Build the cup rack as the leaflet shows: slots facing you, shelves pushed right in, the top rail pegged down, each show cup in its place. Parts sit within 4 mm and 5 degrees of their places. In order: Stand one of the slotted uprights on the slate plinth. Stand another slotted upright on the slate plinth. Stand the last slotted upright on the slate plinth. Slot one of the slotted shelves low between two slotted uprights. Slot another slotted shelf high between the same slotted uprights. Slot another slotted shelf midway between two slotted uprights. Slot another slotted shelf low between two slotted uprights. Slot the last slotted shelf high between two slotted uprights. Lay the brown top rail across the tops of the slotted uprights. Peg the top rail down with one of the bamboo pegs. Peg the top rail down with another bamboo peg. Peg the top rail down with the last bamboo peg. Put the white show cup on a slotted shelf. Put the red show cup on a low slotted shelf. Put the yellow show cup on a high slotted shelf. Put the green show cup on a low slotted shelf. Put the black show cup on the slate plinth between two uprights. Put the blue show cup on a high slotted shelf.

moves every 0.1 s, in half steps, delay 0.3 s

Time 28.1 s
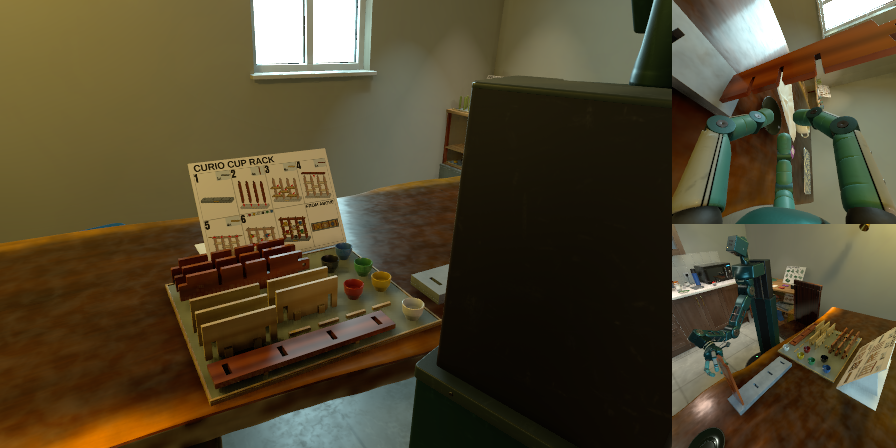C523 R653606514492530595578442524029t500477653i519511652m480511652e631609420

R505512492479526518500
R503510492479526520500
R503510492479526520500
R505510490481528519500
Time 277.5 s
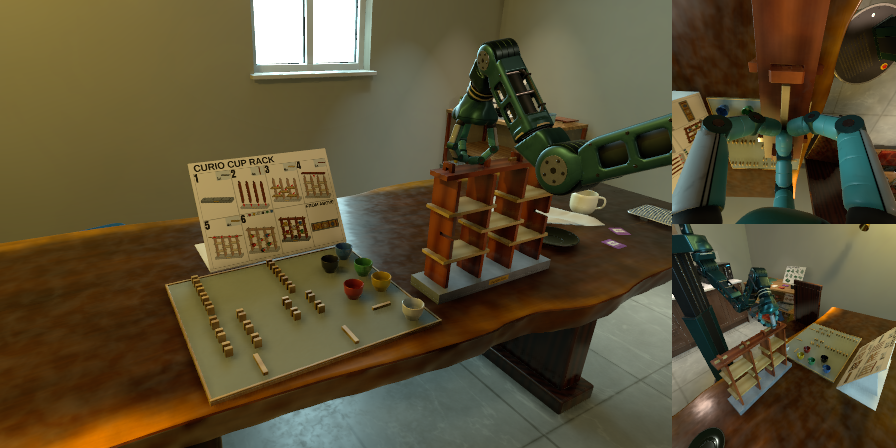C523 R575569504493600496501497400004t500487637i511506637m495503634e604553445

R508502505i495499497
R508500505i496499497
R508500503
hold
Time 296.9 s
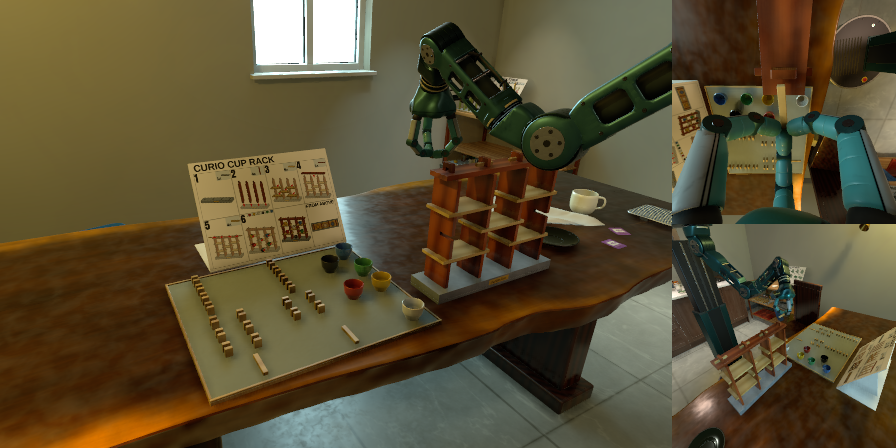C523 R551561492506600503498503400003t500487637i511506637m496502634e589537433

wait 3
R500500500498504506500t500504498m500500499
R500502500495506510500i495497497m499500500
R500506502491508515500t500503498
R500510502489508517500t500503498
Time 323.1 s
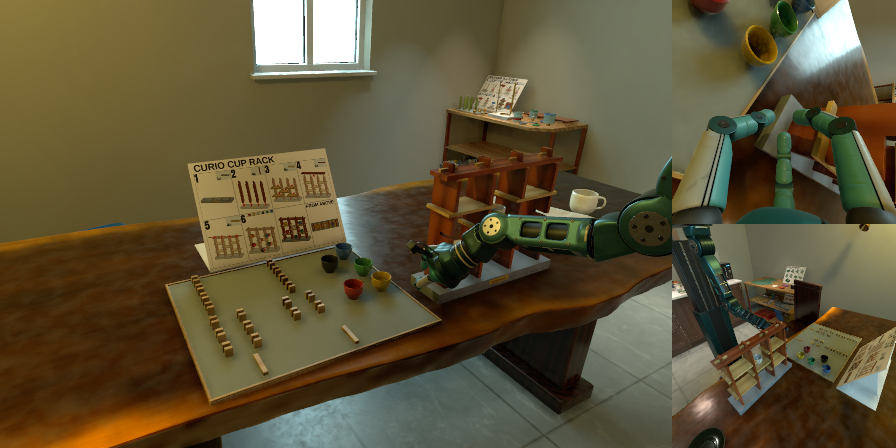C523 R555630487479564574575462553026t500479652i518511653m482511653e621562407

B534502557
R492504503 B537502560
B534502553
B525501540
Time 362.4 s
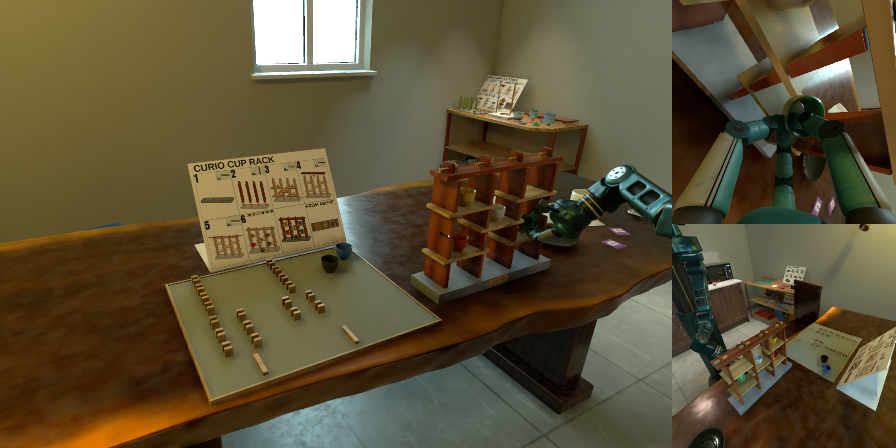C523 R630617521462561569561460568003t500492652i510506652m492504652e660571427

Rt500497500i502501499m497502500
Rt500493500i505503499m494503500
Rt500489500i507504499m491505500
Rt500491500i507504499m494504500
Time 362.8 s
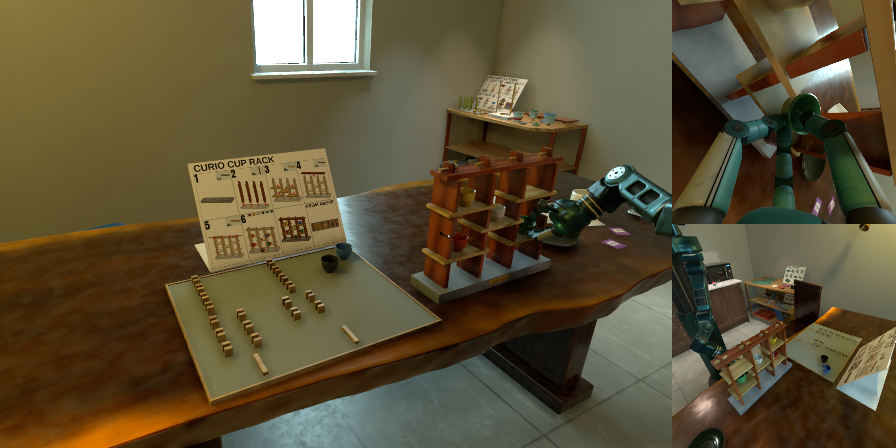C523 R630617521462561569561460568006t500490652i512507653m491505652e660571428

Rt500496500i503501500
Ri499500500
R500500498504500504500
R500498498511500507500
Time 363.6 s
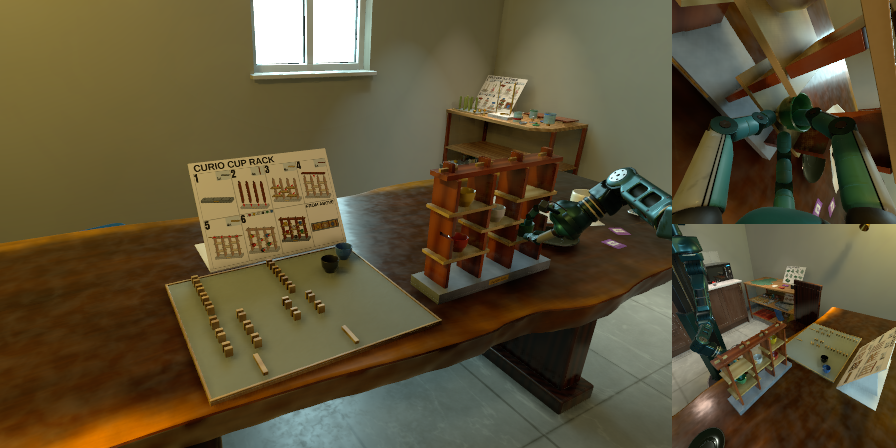C523 R630616521460556572562459566023t500480652i518510652m483510652e661573425

R500500502519500511500
R498502504513500507500
R496500506508500503500
R495500508504500502500
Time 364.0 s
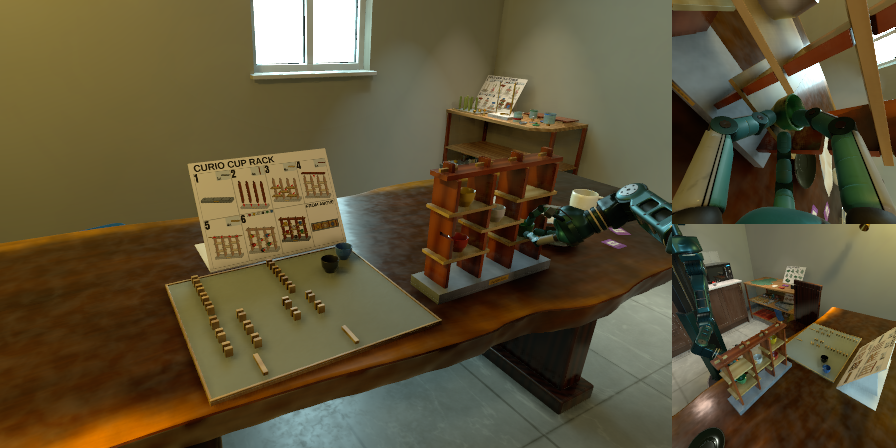C523 R630615521456539581566454559023t500480652i517510652m483510652e662577420

R495500510502500502500
R495500510502500502500
hold
hold
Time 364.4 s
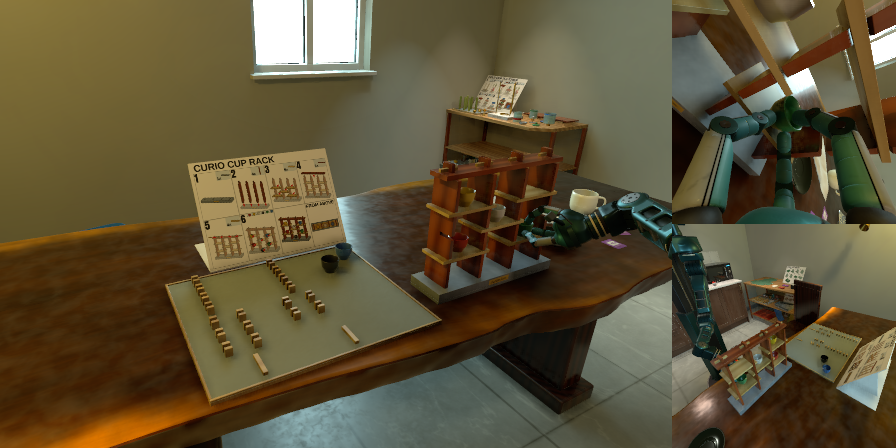C523 R629615523455534583568453556023t500480652i517510652m483510652e662577421

hold
R505496488
R512492475500502500500
R519492458
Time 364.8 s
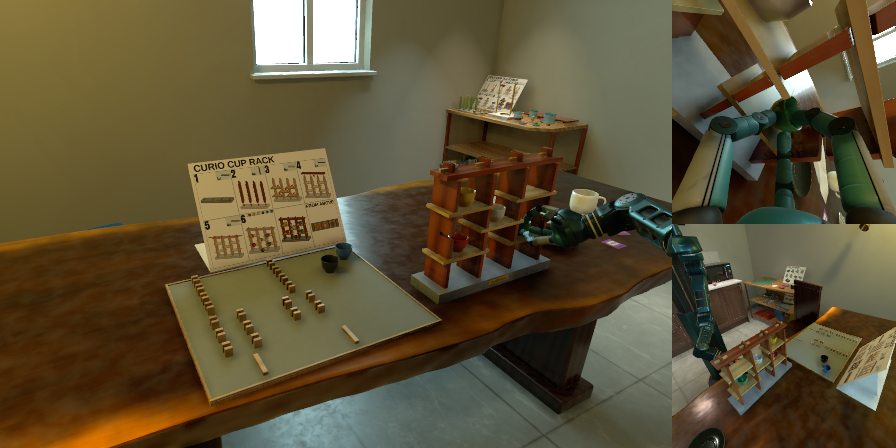C523 R629615524455533583568453556023t500480652i517510652m483510652e662576421

R520494448500502500500t500499500i501501500m499501500
R507504433494506498500
R488510423488512495500
R469514414483516493500
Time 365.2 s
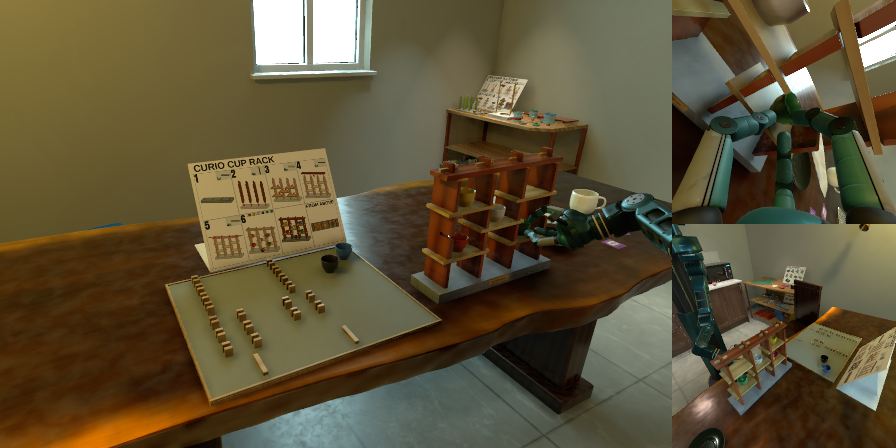C523 R632614518455533583569453555023t500480652i517510652m483510652e663582412

R461516411481518493500
R459516407482518495500
R463514409482516495500
R467512410482516495500
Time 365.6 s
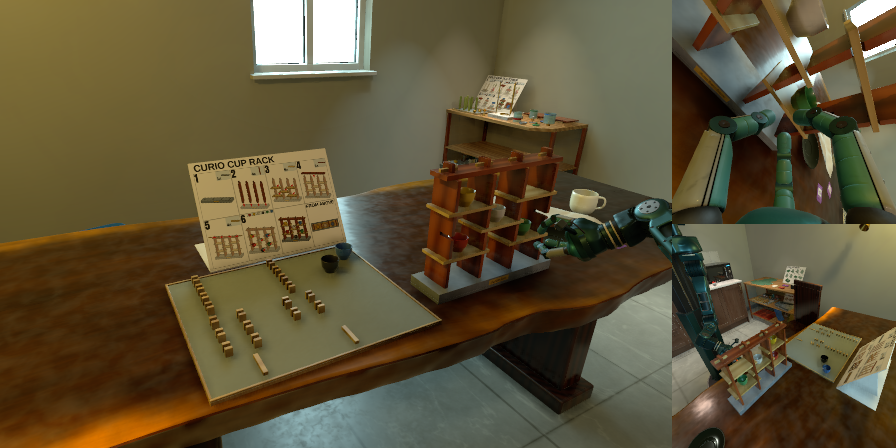C523 R629617501465543583572455553025t500479652i518511652m482510652e659591394

R470510418484514495500
R477506436488510497500
R485504455492506499500
R492502477496504498500
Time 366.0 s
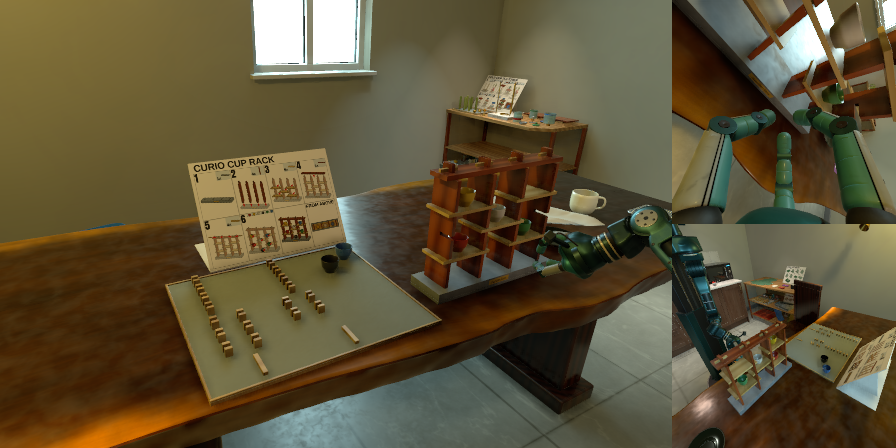C523 R621620481477555580577460550025t500479652i518511652m482510652e657594378

hold
hold
hold
R500500500
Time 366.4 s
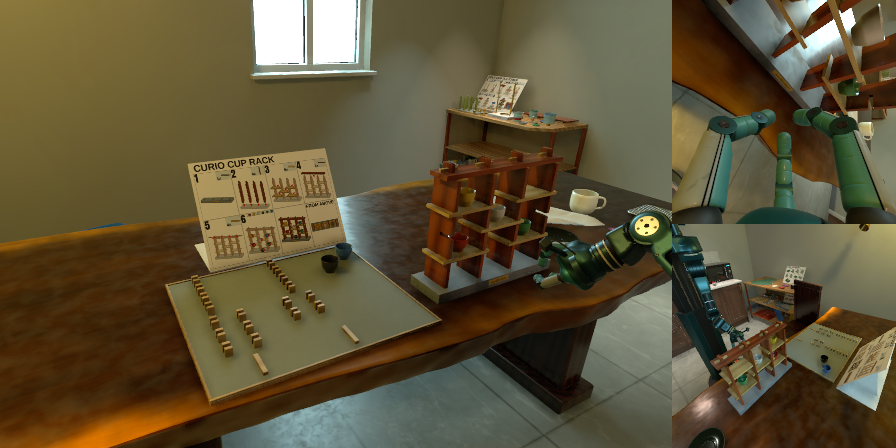C523 R618621472482560578578461548025t500479652i518511652m482510652e657594373

B507500505
B518500514
B531501525
B542501535
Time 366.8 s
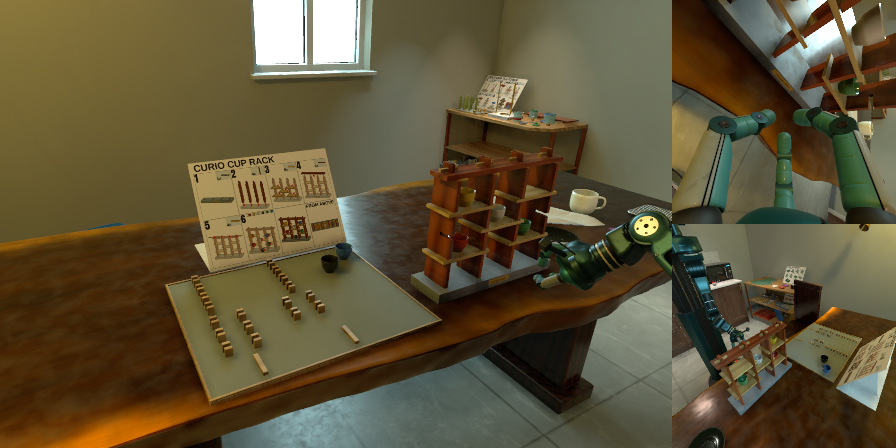C523 R618621473482560578578461548025t500479652i518511652m482510652e656594374

R490506505 B552502542
B559503547
B564503551
B564503550
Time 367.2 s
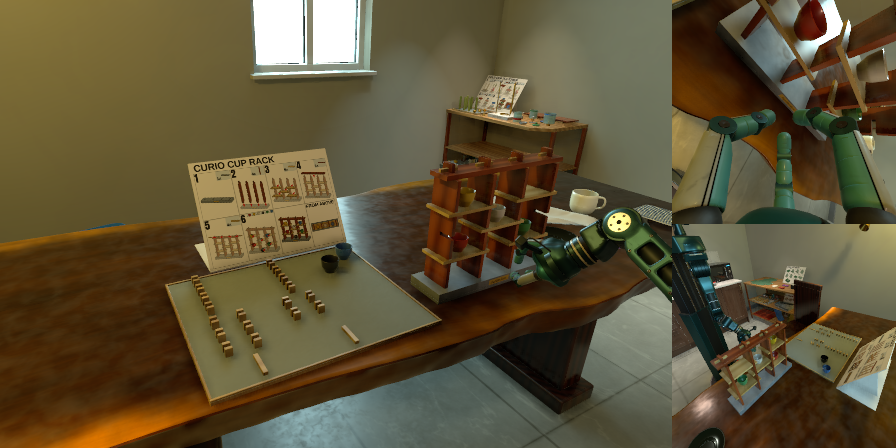C523 R598620477475560577574461554025t500479652i518511652m482510652e641594382

B562503550
B558503546
R502498498 B551502540
B541501531
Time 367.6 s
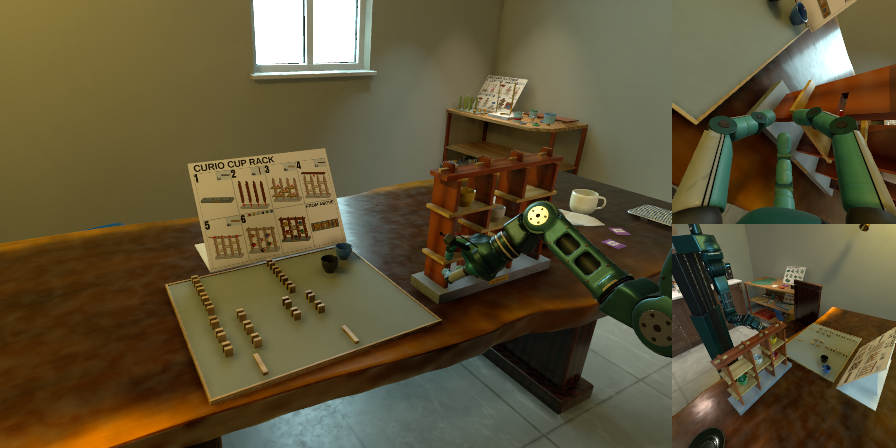C523 R558621480464560572565461565025t500479652i518511652m482510652e616594393

B529501523
B516501514
R508496499
hold
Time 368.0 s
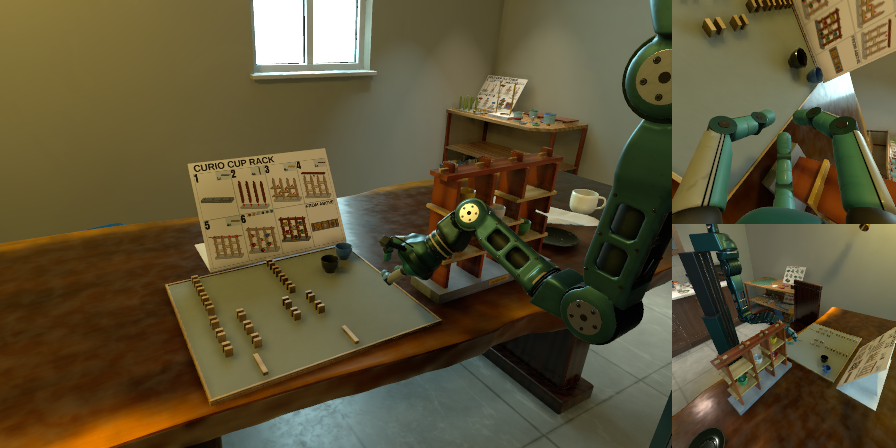C523 R527621478457560567557460572025t500479652i518511652m482510652e597594398

hold
hold
hold
R483508519
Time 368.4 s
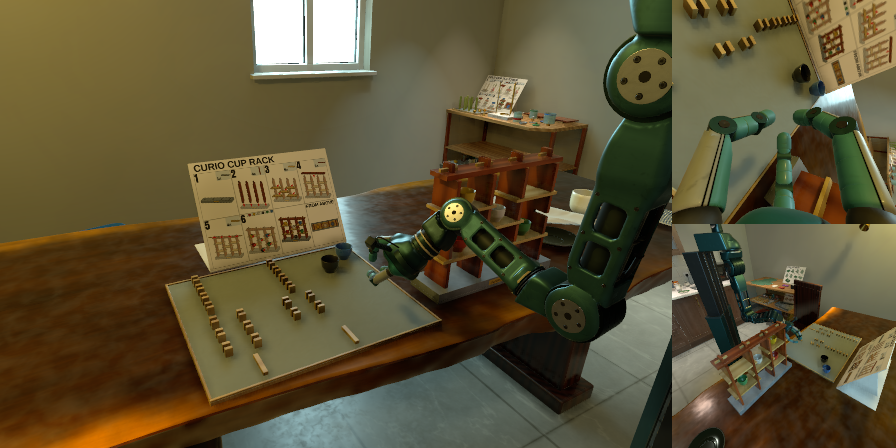C523 R525621477455560567556461573025t500479652i518511652m482510652e596594398

R471516540498502500500
R458520559498504498500
R451524570498506498500
R446526576496506498500
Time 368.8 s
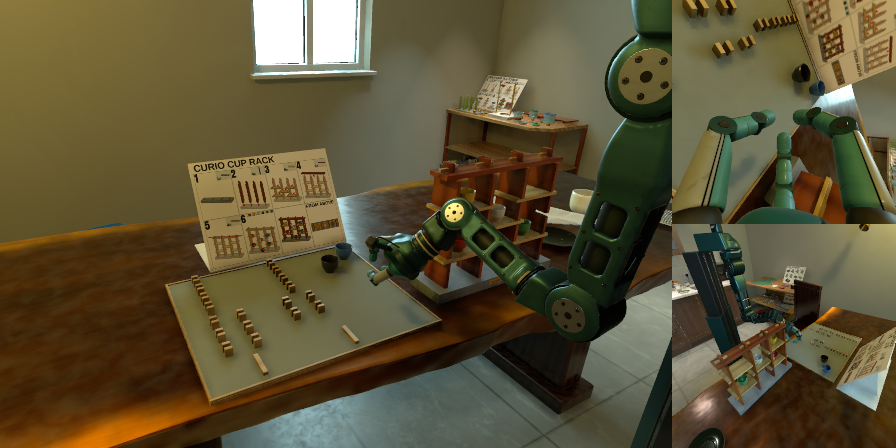C523 R523622480456560567556461573025t500479652i518511652m482510652e593594402

R445524574496504496500
R447520572498504496500
R453518568498506496500
R464512553
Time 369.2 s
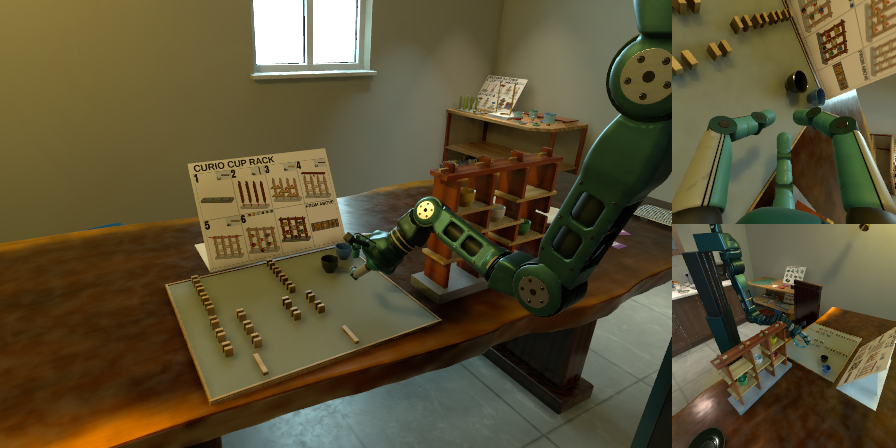C523 R512627495459562567559462571025t500479652i518511652m482510652e582590417

R473508538498502498500
R485504519498502498500
hold
hold
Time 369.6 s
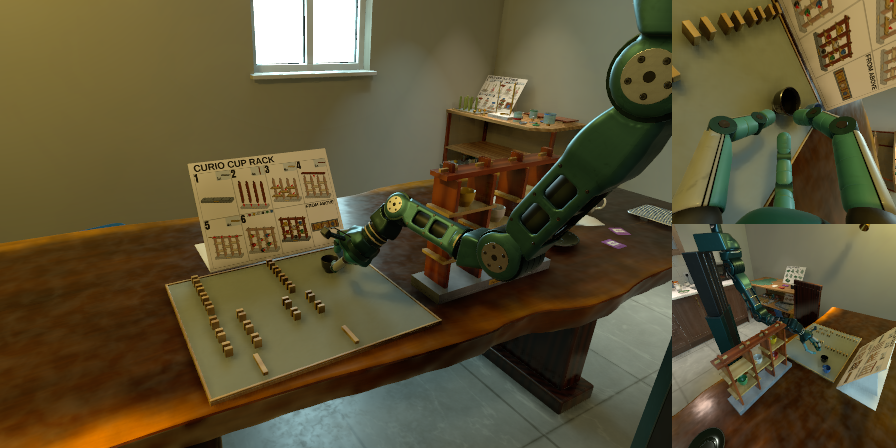C523 R503631508463564567560461570025t500479652i518511652m482510652e573582429

hold
hold
hold
hold
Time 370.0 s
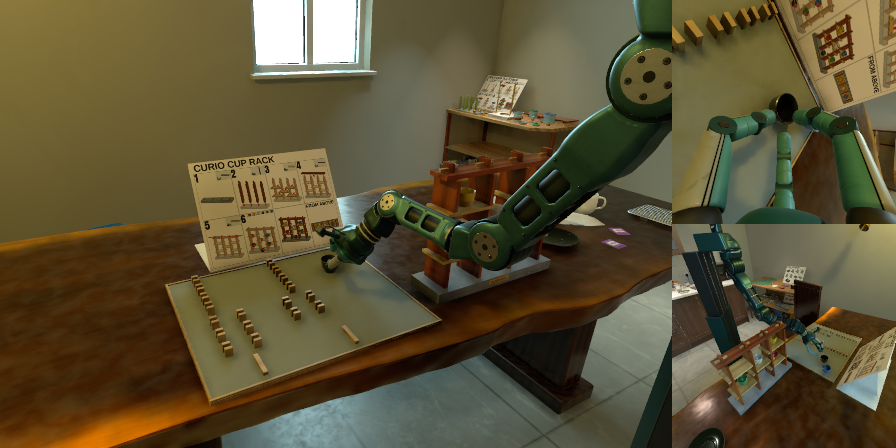C523 R502631510464565567560461570025t500479652i518511652m482510652e572582430

hold
hold
R500518506
R499536514500502502500
R499538514
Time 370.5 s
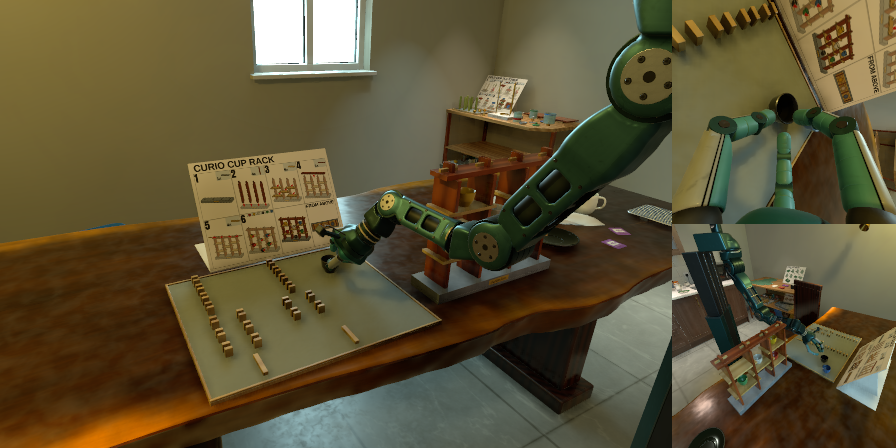C523 R502631510464565567560461570025t500479652i518511652m482510652e572582430

R497532510
R497528508
R496526506
R500516504
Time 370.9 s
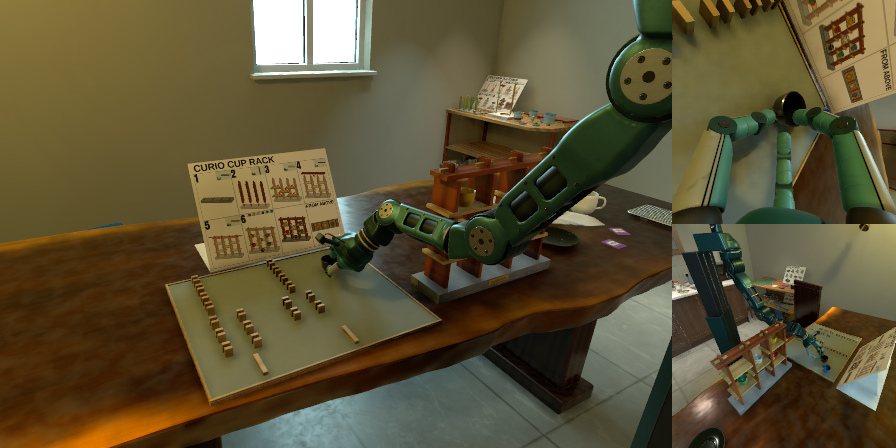C523 R501638512464564568561462569025t500479652i518511652m482510652e571579433

R500504502
hold
Rt500502500i498499500m502499500
Rt500504500i497498500m503498500
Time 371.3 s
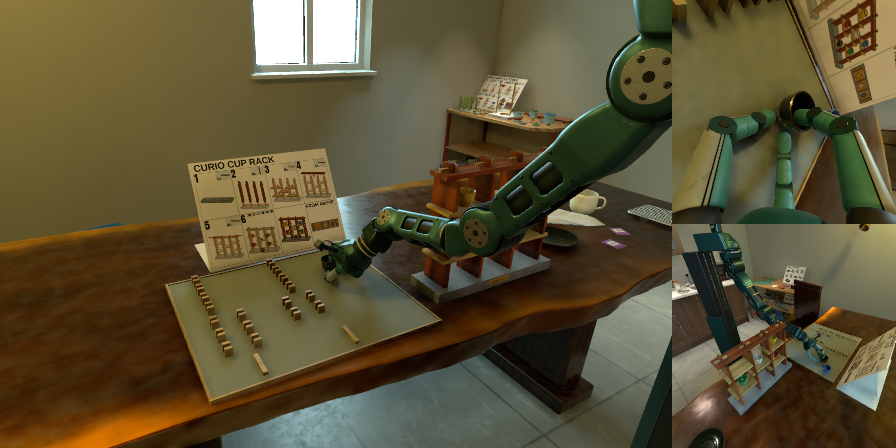C523 R501642514464564568561462569025t500479652i518511652m482510652e569578436

Rt500504500
Rt500504500i496498500m504498500
Rt500504500i496498500m504498500
Rt500504500
Rt500504500i496498500m504498500
Rt500504500i496498500m504498500
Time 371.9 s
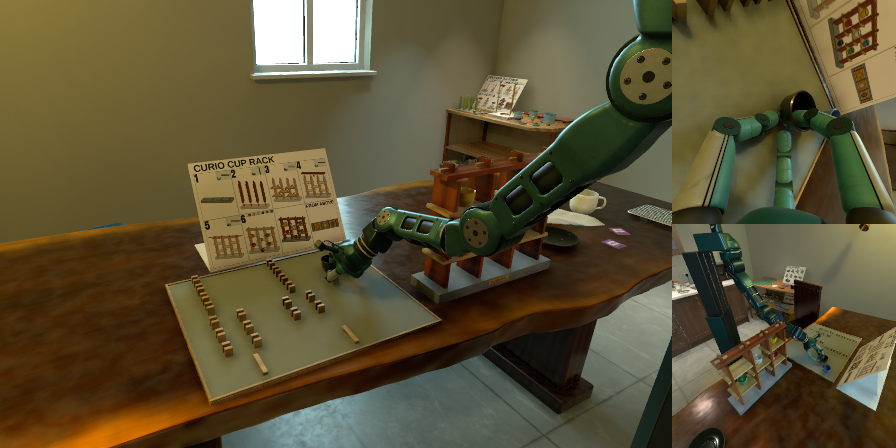C523 R501642513464564568561462569017t500484652i515509652m485508652e569578436

Rt500504500i496498500m504498500
Rt500501500i499500500m504498500
Rt500502499i496498498m503499499
Rt500503498i494497496m504498497
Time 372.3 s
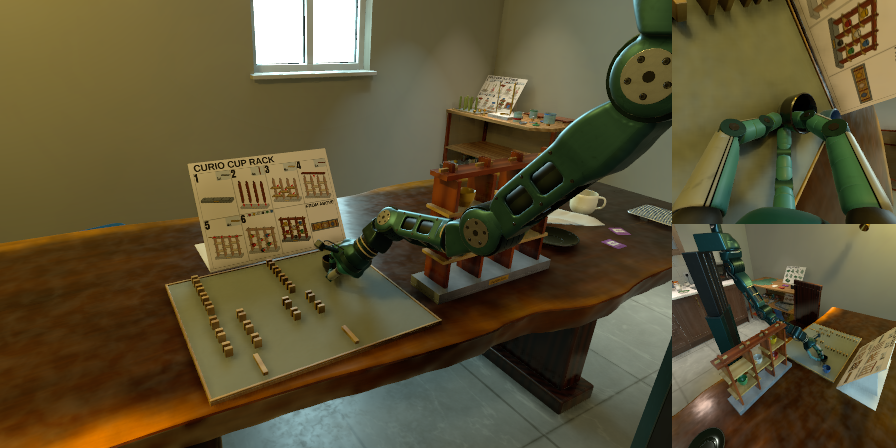C523 R501642513464564568561462569009t500488652i512507653m489506652e569578436

R500496500
R500482500t500504499i494497498m503498498
R500466500t500503499i497498499
R500450498i497498499
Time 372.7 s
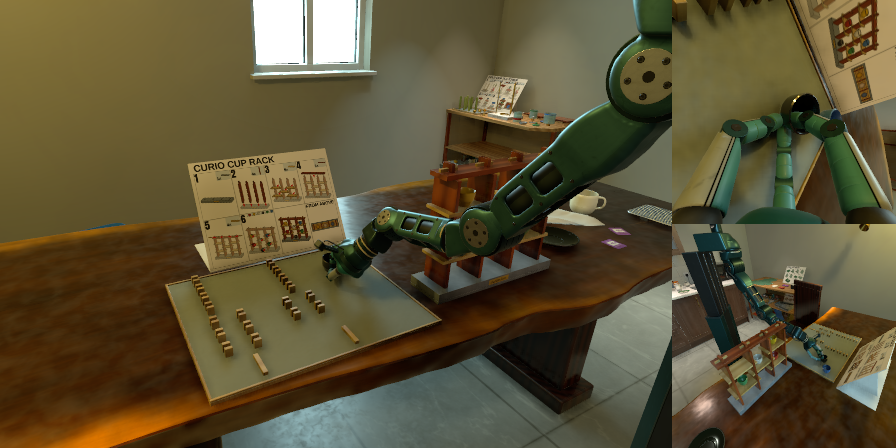C523 R501642513464564568561462569004t500490652i510506652m492505652e569578436

R496440494
R481448467500498498500m502499499
R467464440500498496500
R465476436500498496500
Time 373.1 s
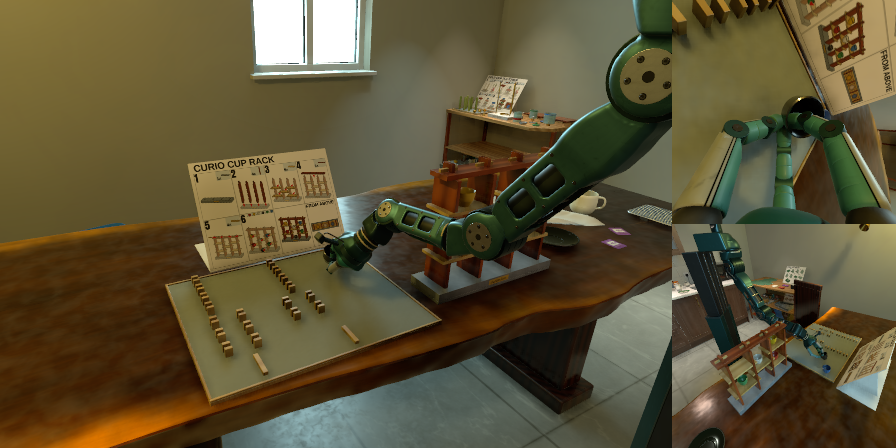C523 R501634513464564567561462569003t500491652i510506652m492505651e571580433

R472484450
R486494473
hold
hold
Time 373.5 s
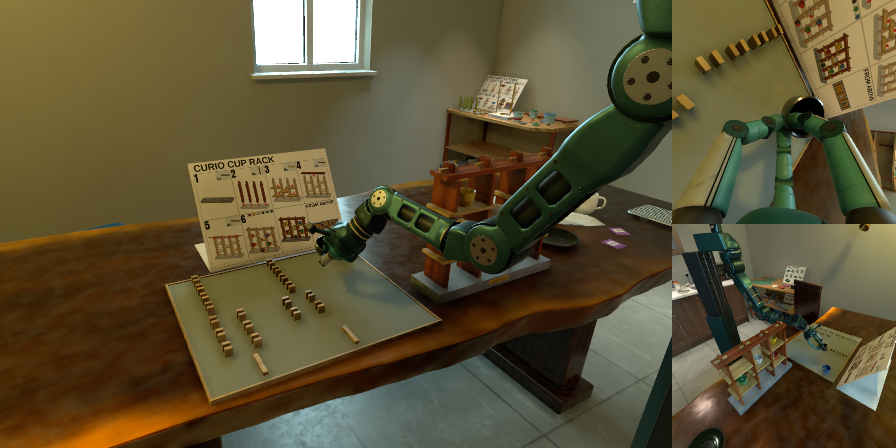C523 R495626502464565567559461570003t500491652i510506652m492505651e570583426

hold
R500498500
R498498498 B496500497
B484500490
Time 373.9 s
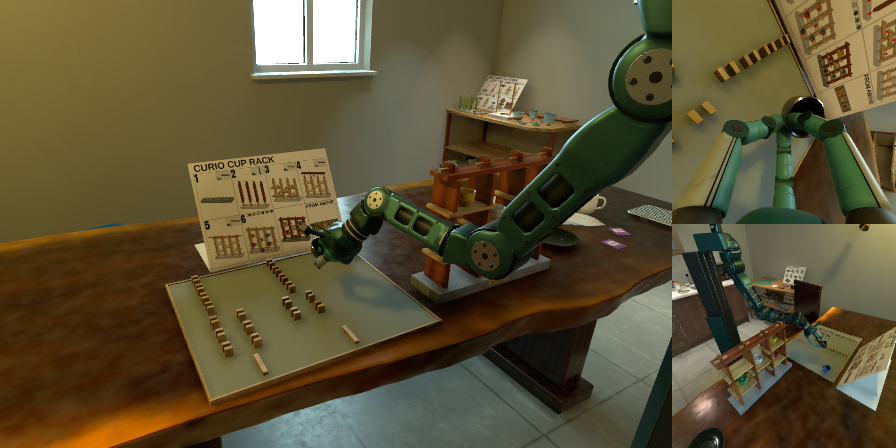C523 R494626500464565567559461570003t500491652i510506652m492505651e570583425

B468500484
B456500485
B450500483
B452500482
